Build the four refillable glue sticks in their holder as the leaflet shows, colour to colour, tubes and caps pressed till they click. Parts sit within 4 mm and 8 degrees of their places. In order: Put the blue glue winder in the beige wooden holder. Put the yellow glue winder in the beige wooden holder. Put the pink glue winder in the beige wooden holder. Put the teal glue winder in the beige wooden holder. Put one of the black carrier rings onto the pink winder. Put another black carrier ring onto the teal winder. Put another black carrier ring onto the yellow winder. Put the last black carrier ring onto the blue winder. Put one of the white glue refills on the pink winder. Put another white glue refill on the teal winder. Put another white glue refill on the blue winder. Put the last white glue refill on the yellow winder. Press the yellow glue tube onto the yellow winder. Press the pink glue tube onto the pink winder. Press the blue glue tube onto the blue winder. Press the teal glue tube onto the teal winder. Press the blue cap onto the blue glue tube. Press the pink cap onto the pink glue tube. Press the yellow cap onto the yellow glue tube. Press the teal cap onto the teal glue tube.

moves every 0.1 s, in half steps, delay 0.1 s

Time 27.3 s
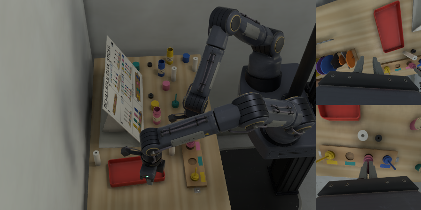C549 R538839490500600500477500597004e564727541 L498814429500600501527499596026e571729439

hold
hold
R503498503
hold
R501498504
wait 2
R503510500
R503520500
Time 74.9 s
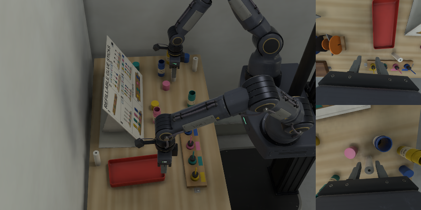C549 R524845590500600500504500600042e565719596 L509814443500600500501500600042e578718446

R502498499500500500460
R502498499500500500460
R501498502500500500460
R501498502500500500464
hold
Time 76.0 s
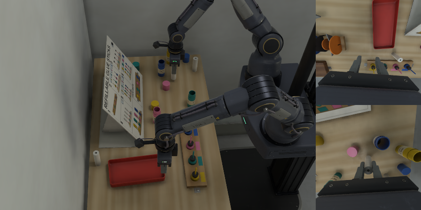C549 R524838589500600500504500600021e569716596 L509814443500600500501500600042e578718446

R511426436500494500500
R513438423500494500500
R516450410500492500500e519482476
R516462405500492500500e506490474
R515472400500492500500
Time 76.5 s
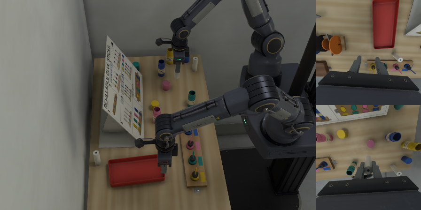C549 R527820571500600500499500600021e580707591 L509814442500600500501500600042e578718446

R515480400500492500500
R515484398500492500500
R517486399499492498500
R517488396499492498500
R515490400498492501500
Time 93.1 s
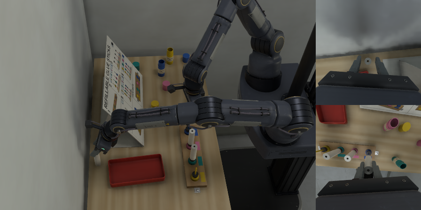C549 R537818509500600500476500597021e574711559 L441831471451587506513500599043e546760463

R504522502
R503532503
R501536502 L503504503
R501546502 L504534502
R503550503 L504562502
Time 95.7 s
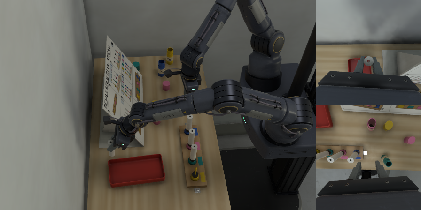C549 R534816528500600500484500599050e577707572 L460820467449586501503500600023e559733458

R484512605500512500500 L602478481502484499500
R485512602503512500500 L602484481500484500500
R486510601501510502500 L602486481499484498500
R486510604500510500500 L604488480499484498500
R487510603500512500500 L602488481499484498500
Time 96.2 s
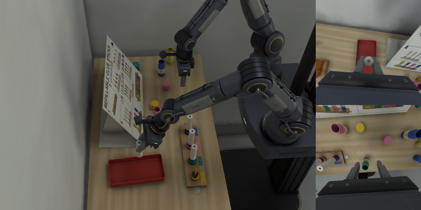C549 R530820557500600500494500600051e579707585 L487814462450586494488500599023e577713461

R486510604500512500500 L602490481500484500500
R486510601501510502500 L599492481500484500500
R485510602501510502500 L601496480499482498500
R485512602500512500500 L604498480499482498500
R486512601500512500500 L601502480500484500500
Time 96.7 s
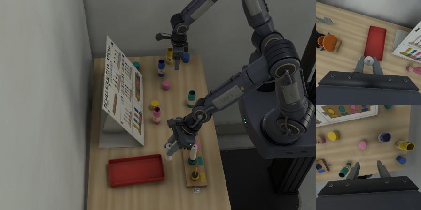C549 R525823585500600500504500600051e580708596 L515812457451586486472500596023e595702468

R488514600503510500500 L594506481500486500500
R486514598503510500500 L574512485499488498500
R485516597500510500500 L553516489499492498500
R490516577500508500500 L530516493499496498500
R493516556501506502500 L517516496
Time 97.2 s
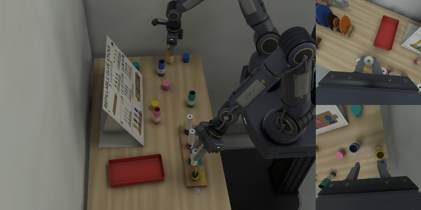C549 R521827613500600500515500599051e577714605 L537814453454586481461500592023e606698476

R496512532501504502500 L509512498500498500500
R500512518 L504506499
L502502499
hold
hold
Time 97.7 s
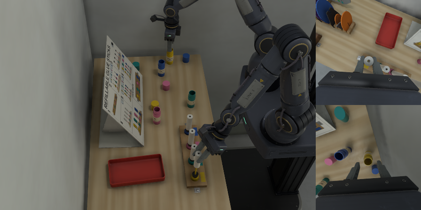C549 R520831622500600500518500598051e574717608 L539817452454587480460500591023e603699479

R502498499
hold
hold
hold
L502500499
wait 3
L503508497
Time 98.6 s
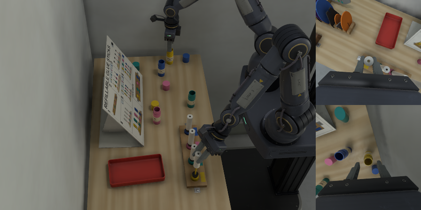C549 R520831622500600500518500598051e574717608 L539817452454587480460500592023e603699479

R502502499 L503520497
R502522499 L502532499
R502544499 L503538500
R502556499 L503546500
R502558499 L504550499e427544547
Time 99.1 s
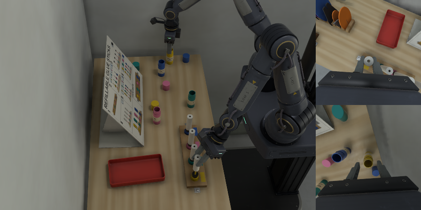C549 R520836622500600500518500598051e571719609 L539824452454587480460500591023e594703485

R502544499 L503538497e446538535
R504530499 L503524500
R504512499 L503510500
hold
hold
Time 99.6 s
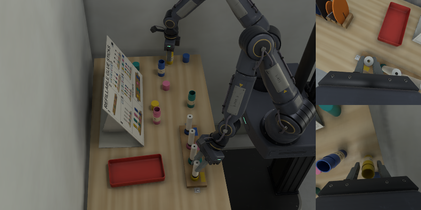C549 R520847622500600500518500598051e566725610 L539833452454587480460500592023e582711493

R502498499500500500460 L502498499500500500519
R502498499500500500460
R502498499500500500460
hold
R502498499500500500460
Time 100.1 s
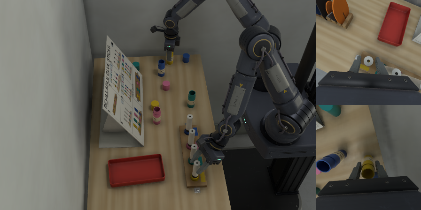C549 R520847622500600500518500598034e566725610 L539833452454587480460500592042e582711493

R502498499500500500490
R500494497500500500490 L503494497
R502468493500500500490 L503470497
R502438487 L503444497502502499500
R506426474 L510432487502506496500
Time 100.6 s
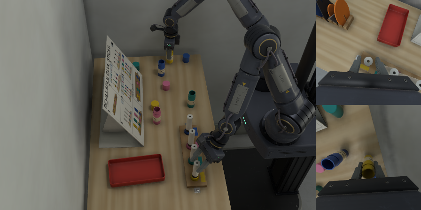C549 R520842621500600500518500598032e567724610 L539829452455587480460500592042e585708491

R509428458500498500500 L514428473501508492500
R510434447500496500500 L519444460500512487500
R508440433500494500500 L526464447501518483500e583498366
R511448420500494500500 L532482436503522479510e556510405
R513456407500494500500 L535492433503524476500
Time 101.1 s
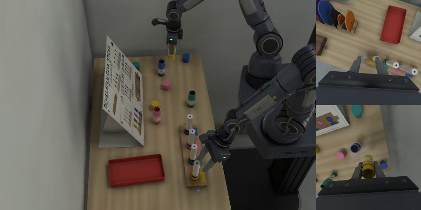C549 R522824607500600500514500599032e577712603 L544814442463592486472503596042e613699457

R515466400500492500500 L537498432503526476500
R514474396500492500500 L537500429503528476500
R514480393499492498500 L537502429502528475500
R514484393499492498500 L538502428502528475500
R514488393500492500500 L538500431503528476500
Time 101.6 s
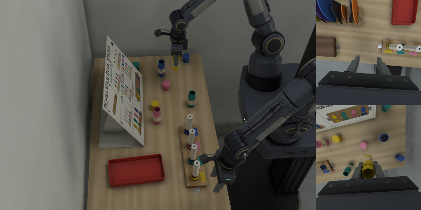C549 R525817579500600500507500600032e582707594 L554814423483598496497503600052e616701447

R516488389500492500500 L535498436502524477500
R514486393498492501500 L528500450500518482500
R516486395497492500500 L520500465500514487500
R517488394499492498500 L513498478499508493500
R516488395500494500500
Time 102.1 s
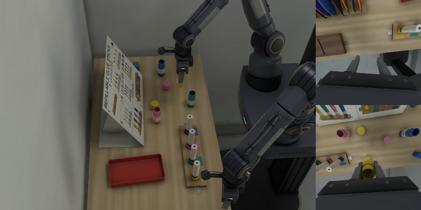C549 R529813549500600500500500600032e581706583 L561814409499600500515500599052e609703444

R514488390498492501500
R514488393498492501500 L501498502500500500500
R514488393500492500500
R514486390500492500500
R516488395498492501500
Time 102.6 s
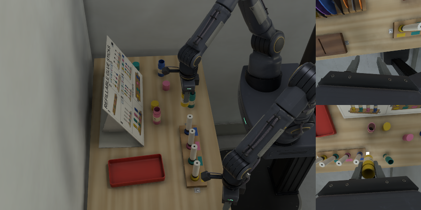C549 R532810519500600501493499600032e577707568 L562814408500600500516500599052e609704444

R516488395498492501500
R516488395499492498500
R514488393499492498500
R514488396498492501500
R516490392498492501500
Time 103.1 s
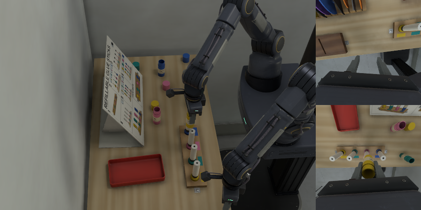C549 R536807489501600500485500599032e575713550 L561814408500600500516500599052e609704444

R516494395498492501500
R514498393498492501500
R514504399498492501500
R512512416500494500500
R509516440500496500500
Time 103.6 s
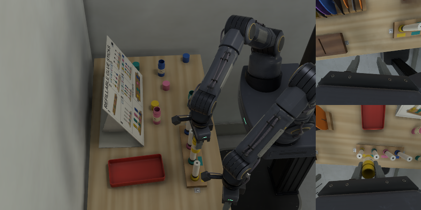C549 R540807460500600501478499598032e575726529 L562814408500600500516500599052e609704444

R507518462
R504516483
R502510496
R502506499
hold
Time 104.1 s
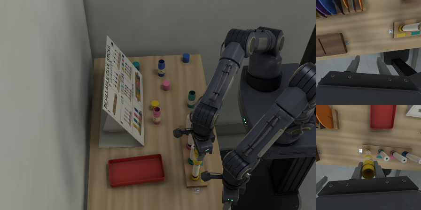C549 R541811452500600500477500597032e576734520 L561814408500600500516500599052e609704444

R503500503
hold
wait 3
R501498504 L503498503
R502498506 L501498504
hold
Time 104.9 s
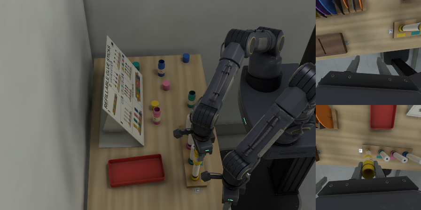C549 R541812452500600501477500597032e576734520 L562814408500600500516500599052e609704444

hold
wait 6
R501502502
R501508502
R501512502
R503512503
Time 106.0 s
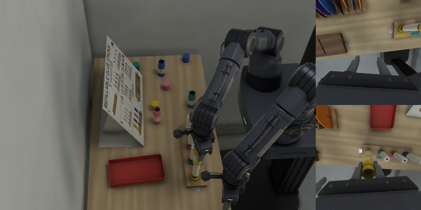C549 R541813453500600500477500597032e575734520 L561814408500600500516500599052e609704444

R503512503
R503512503
R503508503
hold
hold
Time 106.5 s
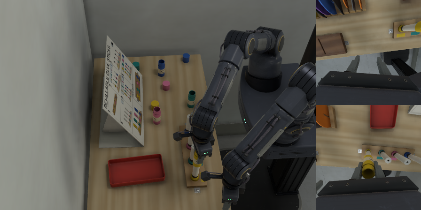C549 R541816453500600501477499597032e575735520 L561814408500600500516500599052e609704444

hold
R501522502
R501550502
R500574503e482532491
R500580503
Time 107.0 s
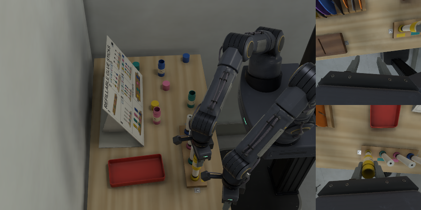C549 R541824453500600501477499597032e574738519 L561814408500600500516500599052e609704444

R503564503 L503498503
R503540503
R501528502
R501526502
R503526500
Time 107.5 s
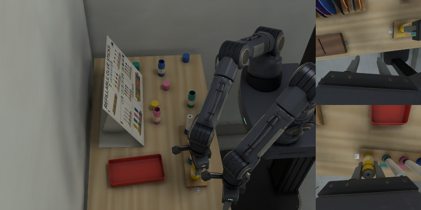C549 R541838453500600501477499597032e571745516 L562814408500600500516500599052e609703444

R501524502
R501520502
hold
R501508502
R503500503498498501520
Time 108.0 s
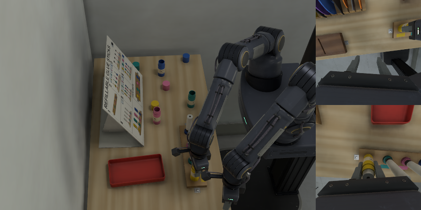C549 R541840453500600501477499597032e571747515 L562814409500600500516500599052e608703444

R503498503
hold
hold
hold
hold
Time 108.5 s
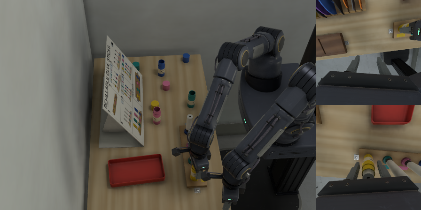C549 R541840453500600500476500597052e571746516 L561814408500600500516500599052e609703444

R501492502
R501466502
R503436503
R501410507
R498404520500502500500 L501498507
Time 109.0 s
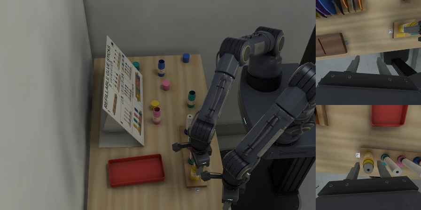C549 R541831453500600500476500597052e572742517 L561814408500600500516500599052e609703444

R492418549500504500500 L489494528
R485446578500506500500 L474490553
R481476601500506500500 L464494578
R480498606502506499500 L458502593
R478508610502506499500 L455506599
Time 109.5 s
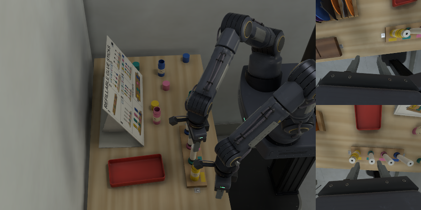C549 R537816471500600500480500598052e572726531 L555813421500600500516500599052e609703446

R479508608500506500500 L455508596
R480506609500508500500 L454510597
R480506609500508500500 L455510599
R478508610500506500500 L455510599
R477508609500506500500 L454512597
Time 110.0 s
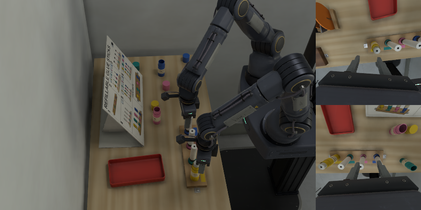C549 R531818500500600499487501599052e570716550 L542816447500600500516500599052e600703453

R477508606502506499500 L454512594
R480508609502506499500 L455512599
R481508608500506500500 L455510596
R480506609501508502500 L455510596
R479506605501508502500 L455510596e457522560
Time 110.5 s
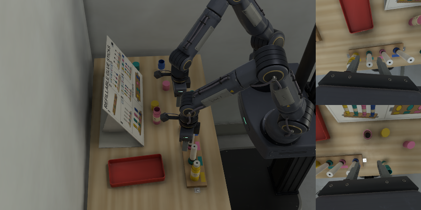C549 R524821530500600499492501600052e570712568 L529820474500600500516500599052e587706465

R480508606500506500500 L455510596
R480508606500506500500 L457512594
R479508608500506500500 L455512596
R479508605502506499500 L454512594
R479508605503508500500 L454514591
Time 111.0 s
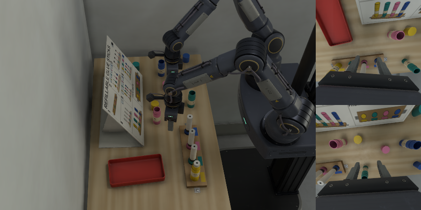C549 R518823559500600499498501600052e571712583 L516823500500600500516500599052e575714481

R479508605501508502500 L456518593
R479510605500506500500 L459518590
R479512605500506500500 L466518574
R481514598500506500500 L475516550
R485514584501506502500 L485514531
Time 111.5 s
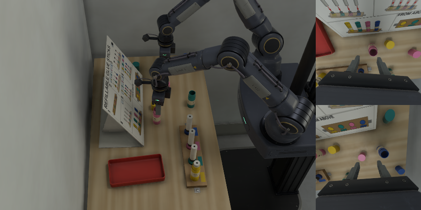C549 R511827588500600500505500600052e570715595 L505829523500600499516500599052e566726496

R489514562 L493510516
R493512538 L500506506
R497510518500502500500
R501506507
hold
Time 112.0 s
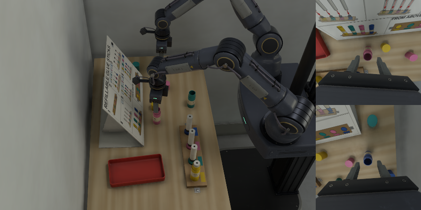C549 R509831601500600499508501600052e567719601 L503831527500600500516500599052e564730499

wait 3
R502498496 L502498496
R502496493 L502498493
hold
hold
R502498499
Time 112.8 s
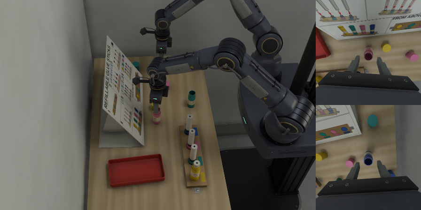C549 R509831600500600500508500600052e567719601 L503831526500600500516500599052e564729499

hold
L502506499
L502526499
L502548499
L503558497
L503558497
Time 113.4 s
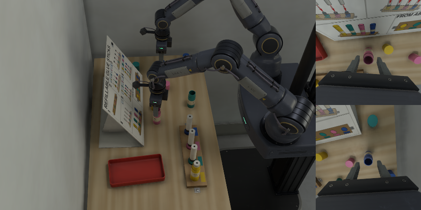C549 R509831600500600500508500600052e567719601 L503838526500600500516500599052e562732500

L502544499
L502526499
L502510499
hold
hold
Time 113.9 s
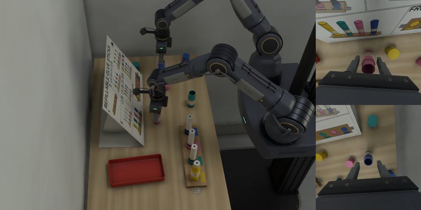C549 R509831600500600500508500600052e567719601 L503847526500600500516500599052e559738501

L503498497500500500460
L503498497500500500460
L502498499500500500460
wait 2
L503498497500500500460
L503498497500500500490
L502498499500500500490
